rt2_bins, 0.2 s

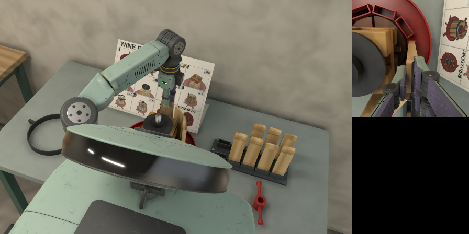R 708 149 234, -1 1 -100, 100 -1 -1, 8. Base. Camera -132 -113 1068, 67 18 -72, 32 -95 6

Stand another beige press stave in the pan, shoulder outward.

0 127 128 123 128 128 128 254 128 128 128
